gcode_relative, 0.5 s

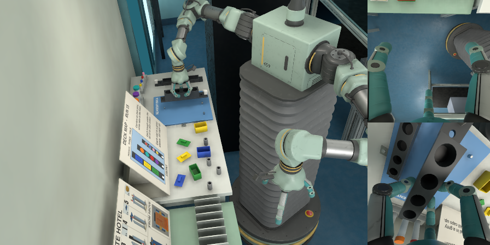R 285 -446 111, 0 -1 -100, 51 86 0, 40, tips 0 -36 147, 18 15 144, -18 16 144. L 456 382 269, 0 0 -100, 0 -100 0, 142, tips 0 82 147, 71 -41 147, -71 -41 147. Base. Camera 962 723 1136, -36 -64 -67, -81 57 -11

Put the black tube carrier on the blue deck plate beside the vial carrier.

T1 G91 G1 X-0.5 Y-0.6 Z-31.4 A0.0 B0.0 C0.0 S25.0
T1 M100 (index) 1.7 -0.8 0.6
T1 M100 (middle) -2.0 -2.2 0.4
T2 G91 G1 X-0.2 Y-0.4 Z0.2
